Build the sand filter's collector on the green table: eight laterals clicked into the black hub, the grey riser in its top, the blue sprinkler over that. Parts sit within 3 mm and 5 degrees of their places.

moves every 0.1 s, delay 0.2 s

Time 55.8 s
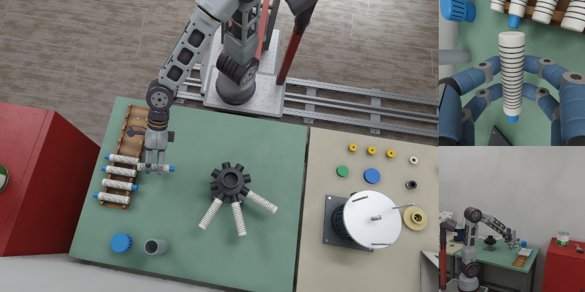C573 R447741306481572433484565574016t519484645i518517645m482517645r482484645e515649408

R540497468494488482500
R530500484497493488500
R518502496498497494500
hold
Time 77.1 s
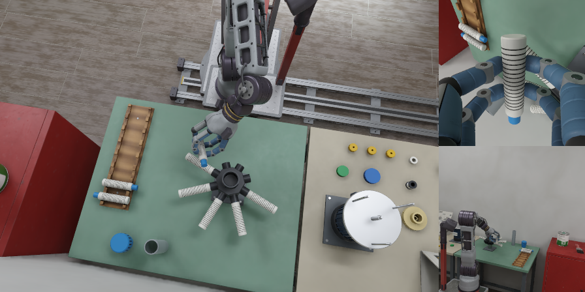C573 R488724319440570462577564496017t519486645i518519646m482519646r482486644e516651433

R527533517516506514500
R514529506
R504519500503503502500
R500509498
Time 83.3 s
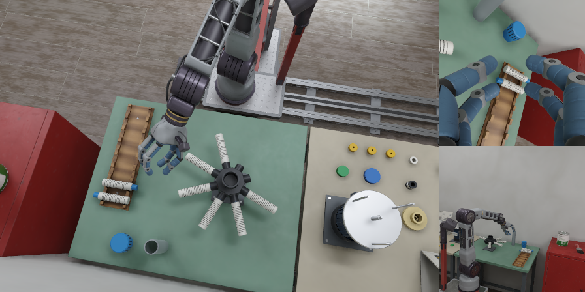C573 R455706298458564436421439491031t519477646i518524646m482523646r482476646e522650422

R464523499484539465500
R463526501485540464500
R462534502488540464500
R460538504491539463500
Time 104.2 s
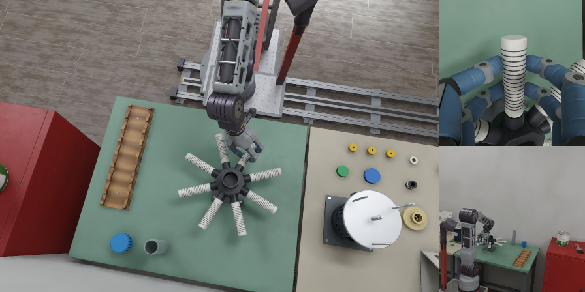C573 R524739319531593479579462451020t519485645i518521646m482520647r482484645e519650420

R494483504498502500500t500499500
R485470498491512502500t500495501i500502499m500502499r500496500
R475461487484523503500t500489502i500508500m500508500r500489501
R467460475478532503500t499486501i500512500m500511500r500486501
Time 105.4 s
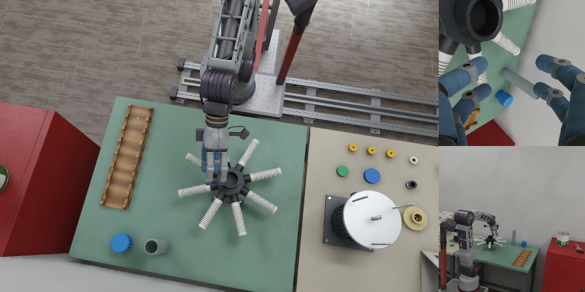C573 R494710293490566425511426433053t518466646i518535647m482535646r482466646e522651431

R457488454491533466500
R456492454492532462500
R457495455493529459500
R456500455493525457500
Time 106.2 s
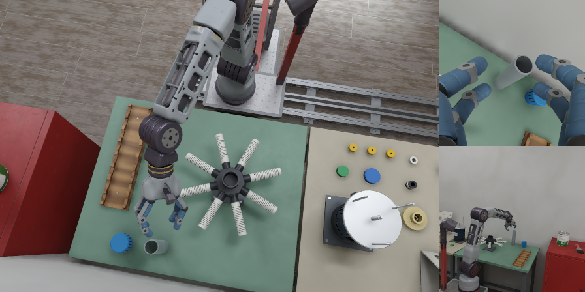C573 R460705258495563422408468480053t518465646i518535647m482535646r482465646e508651392

R493508489496505485500
R499504496
hold
hold
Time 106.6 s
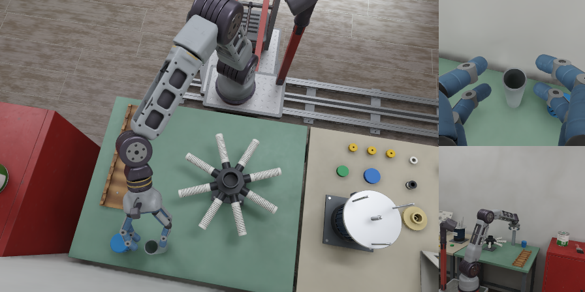C573 R454708250507558419400500491053t518465646i518535647m482535646r482465646e499656381

hold
hold
R501500500
R502500500
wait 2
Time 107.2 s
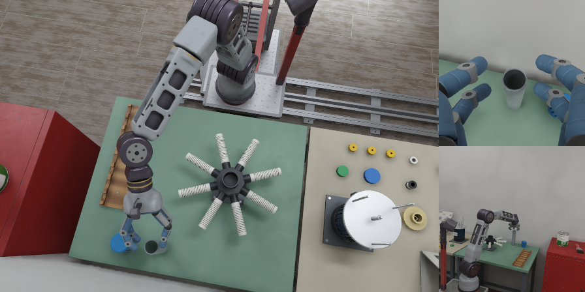C573 R454708250507557418400500491053t518465646i518535647m482535646r482465646e498656381

hold
R500506495
R500511489500501499500
R500516487
R500516489
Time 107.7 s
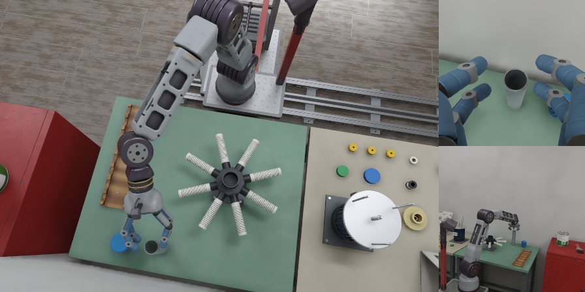C573 R455709249507557418400500491053t518465646i518535647m482535646r482465646e498656380

R500514492
R501511494
hold
hold
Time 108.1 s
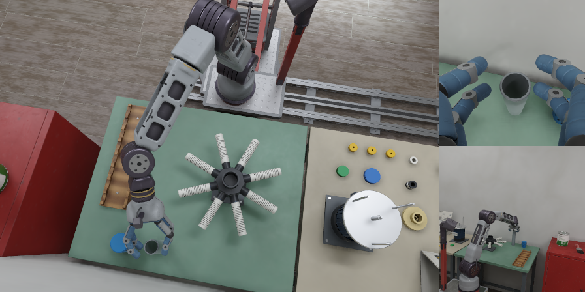C573 R455715245507557418400501492053t518465646i518535647m482535646r482465646e497658376

R500500500
hold
hold
Rm500486501r500514501
Rm500480496r500520496
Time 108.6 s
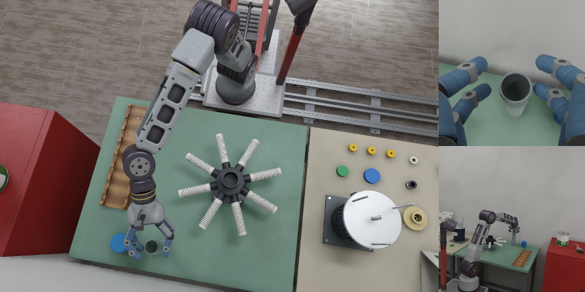C573 R455717244507557418400501492053t518465646i518535647m482535646r482465646e496658375

Rm500478494r500522494
Rm500479493r500521493
Rm500479493r500521493
hold
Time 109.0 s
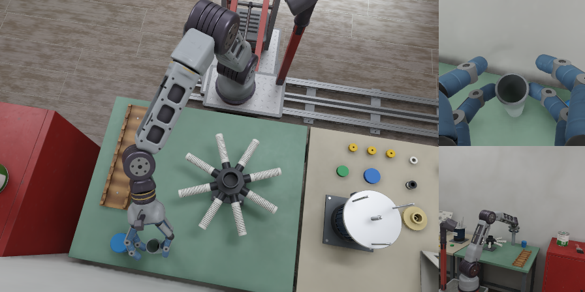C573 R455717244507557418400501492053t518465646i518535647m482525646r482475646e496658375

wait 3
R500492500
R500483500
R502469502
R505460505
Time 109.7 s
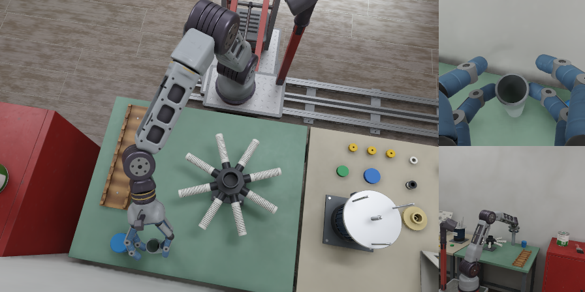C573 R455716244507557418400501492053t518465646i518535647m482525646r482475646e496658375

R512455511500501501500
R519458517500503501500
R527460524500505500500
R533464529500506500500
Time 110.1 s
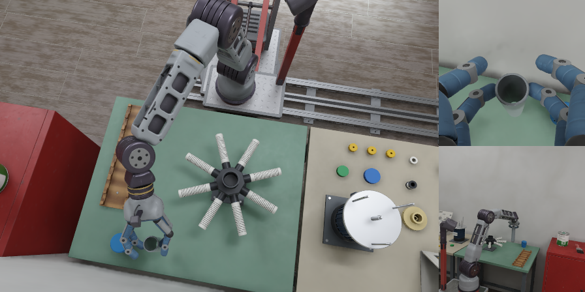C573 R457702246506557418400500493053t518465646i518535647m482525646r482475646e499656379

R540466535501507500500
R544469539501508500500
R547471542500509500500
R548474543500508500500
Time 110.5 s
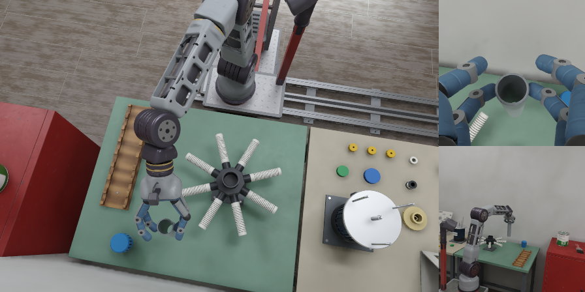C573 R470687257500557418400500500053t518465646i518535647m482525646r482475646e509651394

R549479543500507500500
R547484542501507500500
R543491538501506500500
R537496534500504500500
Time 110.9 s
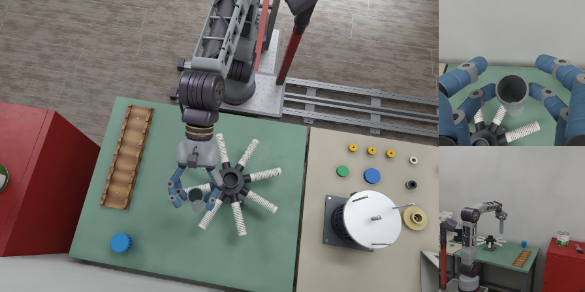C573 R488676274490557418401500511053t518465646i518535647m482525646r482475646e519649416

R530500527500502500500
R523501521
R516506513
R510510508
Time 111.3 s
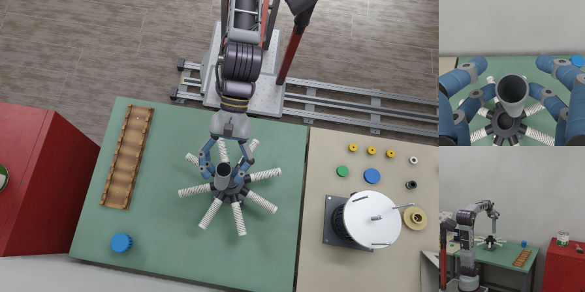C573 R504674288485557419402499517053t518465646i518535647m482525646r482475646e519651432

R505513504
R501512502
hold
hold
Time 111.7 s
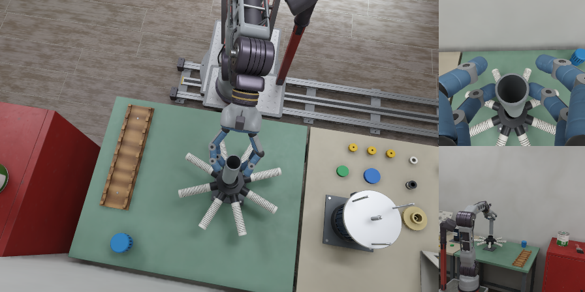C573 R509677292485557419402499517053t518465646i518535647m482525646r482475646e517652437

R500500500
hold
hold
hold
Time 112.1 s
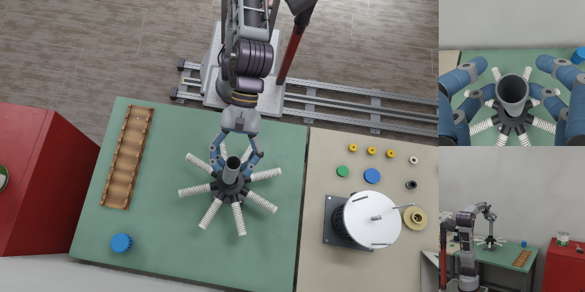C573 R509679292485557419402499517053t518465646i518535647m482525646r482475646e518652437

R500500499
R500502498500500498500
R499503497500500497500
R499504497501500497500
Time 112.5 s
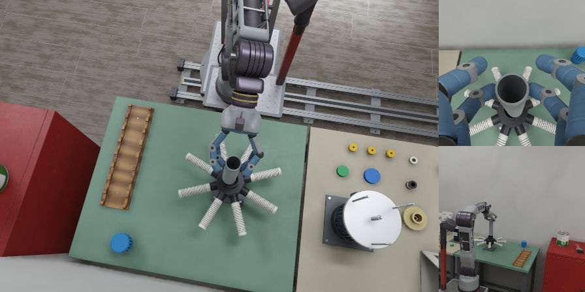C573 R509679292486557419402499517053t518465646i518535647m482525646r482475646e518652437

R499505498
R500506499
R500506500
R501506500
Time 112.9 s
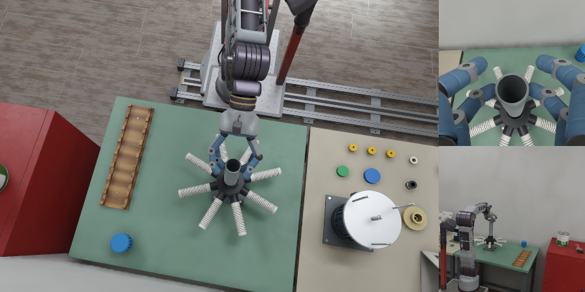C573 R508681291487558420402503517053t518465646i518535647m482525646r482475646e518652436

R501506500
R500505500
R500505500
R500506500
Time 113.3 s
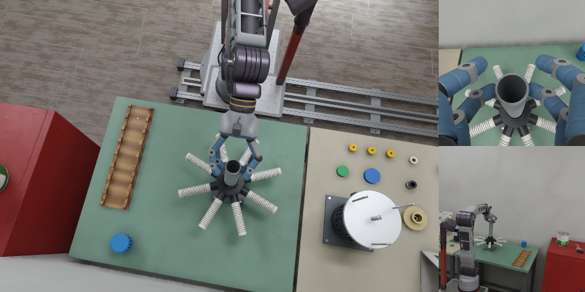C573 R509684291487558420402503517053t518465646i518535647m482525646r482475646e518652436

R500506500
R500506500
R500506501
R500506501
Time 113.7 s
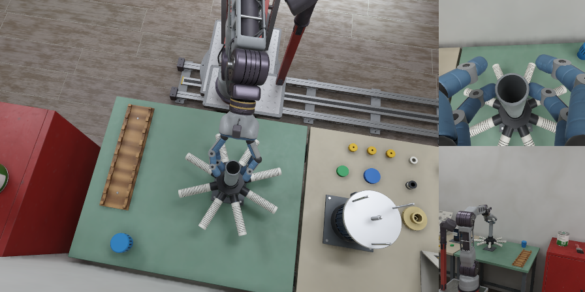C573 R508686291487558420402502517053t518465646i518535647m482525646r482475646e518652436

R500506500
R500506499
R500506500
R500505500
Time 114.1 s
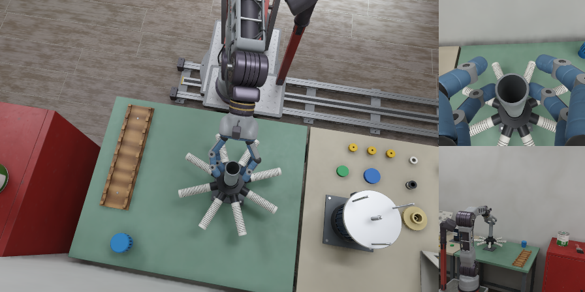C573 R508688291487558420402503517053t518465646i518535647m482525646r482475646e518652436

R500506500
R500507500
R500500500500500500500
hold
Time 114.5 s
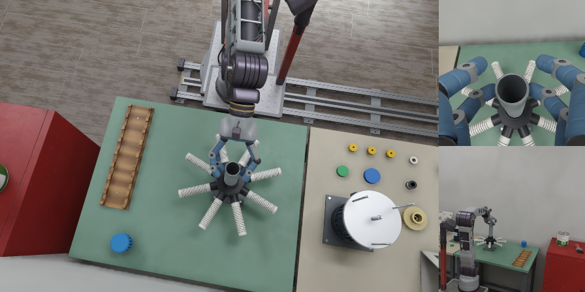C573 R508690291487558420402503517053t518465646i518535647m482525646r482475646e518652436

hold
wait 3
R501500500m500483495r500517495
R501499500m500493499r500506499
Rm500500501r500500501
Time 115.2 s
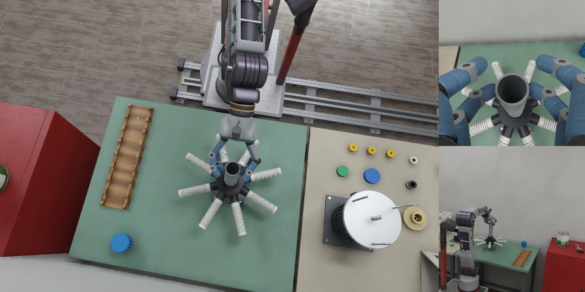C573 R508689291487558420402503517053t518465646i518535647m482525646r482475646e518652436

Rt500499500i500501500m500501500r500499500
Rt500498500i500502500
R500499500t500498500m500500499r500500499
Rt500497500i500504500m500502499r500498499
Rt500494500i500506500m500508500r500492500
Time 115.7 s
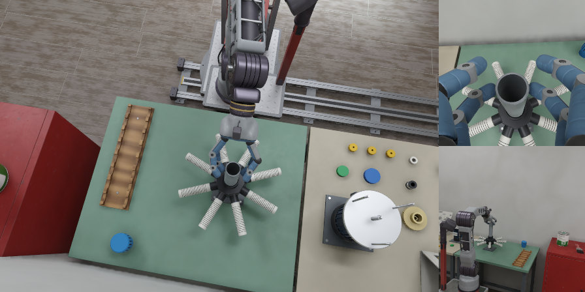C573 R509689291487558420402503517056t518464646i518536647m482527646r482473646e518652436

R500499501t500491500i500509500m500515500r500484500
R500497502i500506500m500514501r500486501
R501493505t500497500
R499487507t500501500i500499500
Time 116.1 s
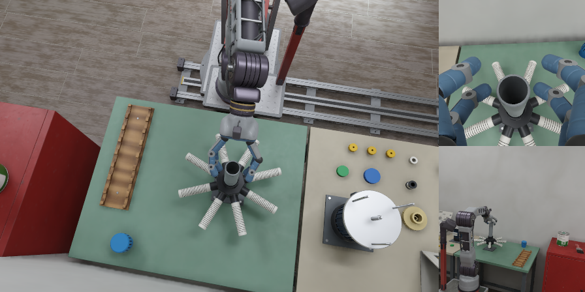C573 R509689291487558420402503517067t518458646i518542647m482535646r482466646e518652436

R486476503i500499500
R469469495
R454474483
R446485475500499500500
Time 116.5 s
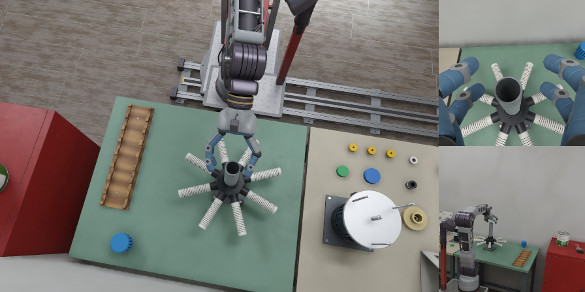C573 R505682293487558419402503517072t518456646i518544647m482543647r482457647e519653438

R441499469500498500500
R440508469
R442519469500498501500
R444525471500498501500
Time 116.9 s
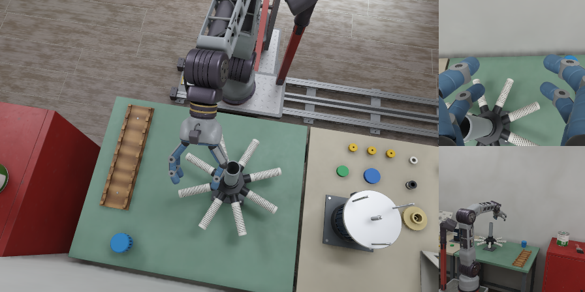C573 R484677283489558419401503515071t518456646i518544647m482543647r482457647e522650425

R446532471500497501500
R448535473499497501500
R451539474499497501500
R453542475499498501500
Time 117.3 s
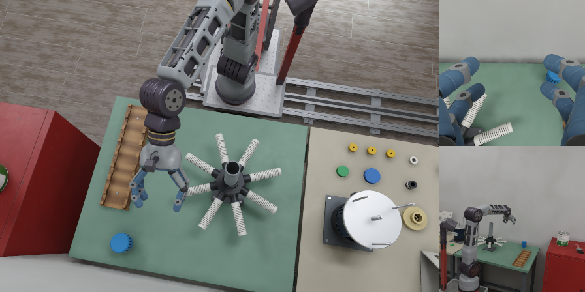C573 R462688271492559419401502512071t518456646i518544647m482543647r482457647e515649406

R455547476500498501500
R458549478499498501500
R461552480499498501500
R464553481499498501500
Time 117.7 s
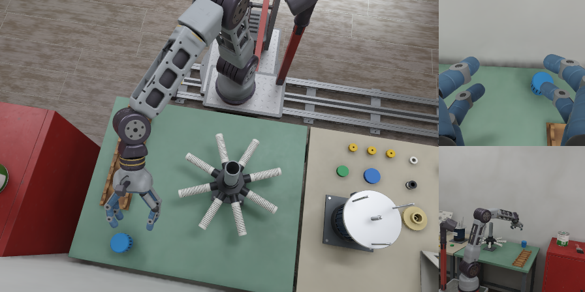C573 R443705261494558419400501509071t518456646i518544647m482543647r482457647e502653390

R467552482500498501500
R471546483
R481534487500499500500
R491522491
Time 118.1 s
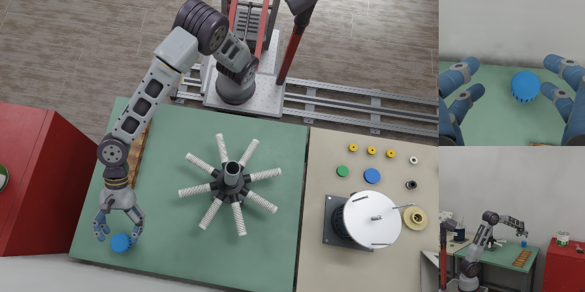C573 R430724255495558418400501506071t518456646i518544647m482543647r482457647e489659377

R497510496
hold
R500500500
hold
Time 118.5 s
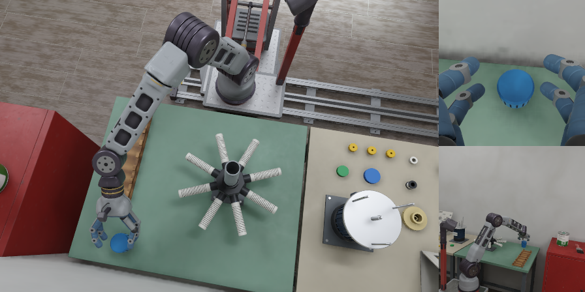C573 R425734250496558418400501505071t518456646i518544647m482543647r482457647e483664370

hold
hold
hold
R499500500
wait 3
R500507499499499501500
